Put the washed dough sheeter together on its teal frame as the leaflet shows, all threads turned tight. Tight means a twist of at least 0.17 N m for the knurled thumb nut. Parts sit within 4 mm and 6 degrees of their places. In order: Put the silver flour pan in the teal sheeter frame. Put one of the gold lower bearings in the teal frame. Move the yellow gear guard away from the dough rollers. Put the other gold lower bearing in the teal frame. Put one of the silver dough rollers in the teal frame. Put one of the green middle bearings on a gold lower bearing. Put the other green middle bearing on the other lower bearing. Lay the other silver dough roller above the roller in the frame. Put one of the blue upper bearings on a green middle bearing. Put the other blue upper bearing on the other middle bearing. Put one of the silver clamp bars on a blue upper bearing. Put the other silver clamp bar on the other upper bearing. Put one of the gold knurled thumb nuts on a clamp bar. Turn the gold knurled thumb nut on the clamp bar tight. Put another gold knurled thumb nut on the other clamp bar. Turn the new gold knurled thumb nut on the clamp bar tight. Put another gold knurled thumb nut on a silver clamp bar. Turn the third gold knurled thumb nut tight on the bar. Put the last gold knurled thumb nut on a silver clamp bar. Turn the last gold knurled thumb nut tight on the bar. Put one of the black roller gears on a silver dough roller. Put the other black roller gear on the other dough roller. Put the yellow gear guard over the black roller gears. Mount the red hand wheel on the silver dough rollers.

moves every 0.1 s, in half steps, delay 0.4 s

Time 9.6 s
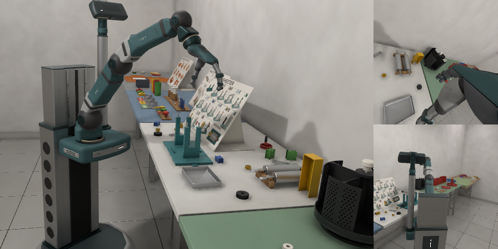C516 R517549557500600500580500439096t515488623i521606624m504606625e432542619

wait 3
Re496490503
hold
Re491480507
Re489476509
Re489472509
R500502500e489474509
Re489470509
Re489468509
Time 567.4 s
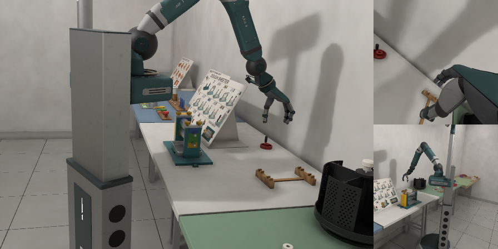C516 R590584584500600500598500518072t515503625i522590625m504590625e518456567

R518530534500494500500
R526546552500490500500
R531558564500488500500
R530562572500488500500
R529564578500486498500
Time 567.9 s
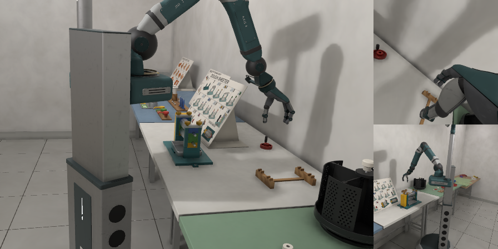C516 R591586587500600500598500519072t515503625i522590625m504590625e520459569

R526564582500486498500
R524564582500488498500
R520564583502488498500
R518562585500488498500
R516558587500486500500
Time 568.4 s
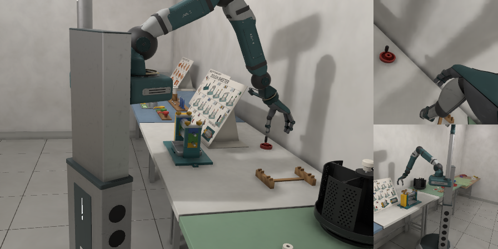C516 R600602605500600500595501531072t515503625i522590625m504590625e530476580

R511552590500486500500
R504530597502486498500
R498510602502486498500
R492500602502486498500
R489498593500486498500
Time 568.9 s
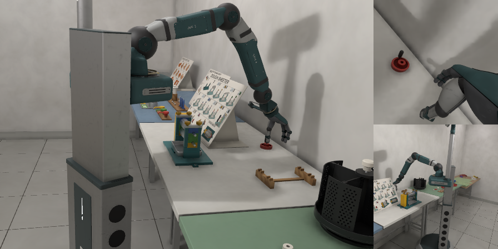C516 R605619627499600499591501542072t515503625i522590625m504590625e534496592

R489498573500488500500
R492500551500492500500
R495500528
hold
hold
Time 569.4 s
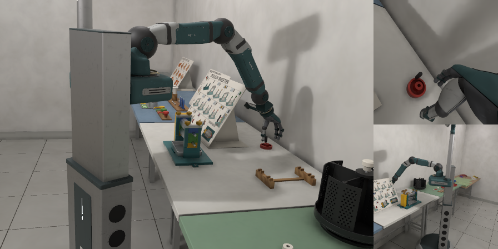C516 R604621653500600500584501554072t515503625i522590625m504590625e530505602

R500500502
hold
hold
R500518502
R500536502
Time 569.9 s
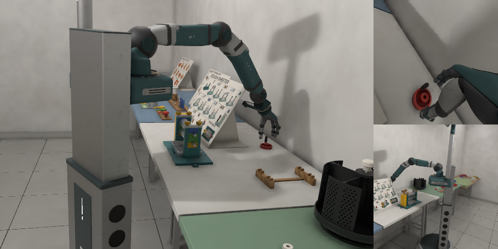C516 R603621658500600500583500556072t515503625i522590625m504590625e530506604

R500542502
R500540502i500499500
R498534500t500505500i499496500m500498500
R498524500t500501500i500499500m500499500
R500514500t500507500i500495500m500497500
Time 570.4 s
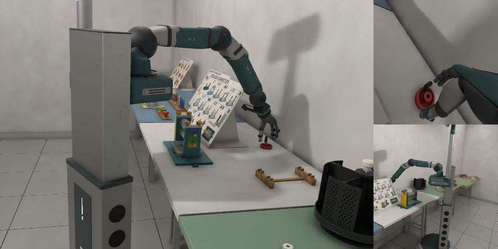C516 R603627659499600500583501556072t515503625i522590625m504590625e530512604

R500510500t500499500i500501500m500499500
Rt500499500
hold
Rt500504500i500495500m500495500
Rt500504500
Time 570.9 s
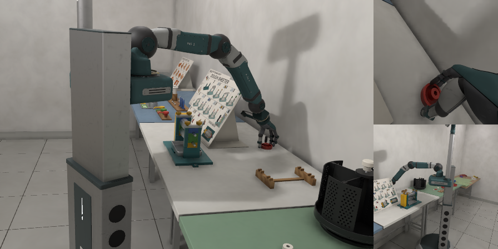C516 R603633659499600500583501556064t515508625i521586625m504588625e530518604

Rt500504500i500495500m500495500
Rt500504500i500495500m500495500
R500500500t500504500i500495500m500495500
Rt500499500i500495500m500495500
Rt500505500i500498500m500499500
